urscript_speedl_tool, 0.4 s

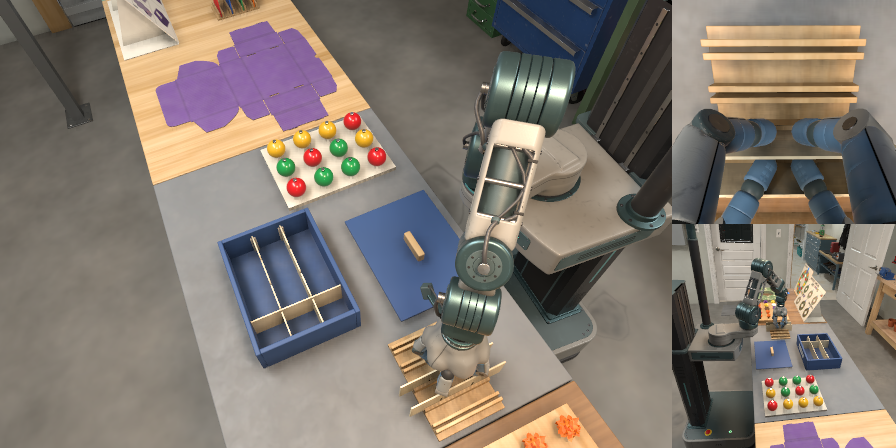R 150 870 281, 0 100 0, 93 0 -36, 26, tips 0 -23 158, 23 0 158, 0 23 158, -23 0 157. Base. Camera 931, -5 82 57, 100 7 0

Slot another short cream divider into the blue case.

speedl(in_tool([0.000, 0.000, 0.001, 0.00, 0.00, 0.00]), a=5)
rq_move(229)
set_thumb([0.000, 0.011, 0.000])
set_index([-0.014, 0.000, 0.000])
set_middle([0.000, -0.012, 0.000])
set_ring([0.010, 0.000, 0.000])
set_base([0.000, 0.000, 0.000])
